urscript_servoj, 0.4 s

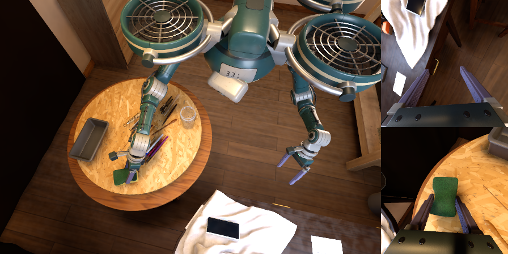R joints 49 27 -33 55 18 -73 -104, 509 -359 27, 39 -33 -86, -86 -46 -21, 52. L joints -3 25 16 105 38 -83 110, 345 313 -14, 43 -15 -89, -83 -47 -32, 80. Torso joints 641. Camera 631 -58 882, -42 -9 -90, -22 98 0
servoj([0.8475, 0.4749, -0.5705, 0.9637, 0.3133, -1.2698, -1.8226]) # right
rq_move(90) # right
servoj([-0.0539, 0.4432, 0.2721, 1.8359, 0.6682, -1.4508, 1.9214]) # left
rq_move(0) # left
set_torso([0.641])

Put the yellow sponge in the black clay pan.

servoj([1.0253, 0.3439, -0.5978, 0.5886, 0.2956, -1.1157, -1.8953]) # right
rq_move(96) # right
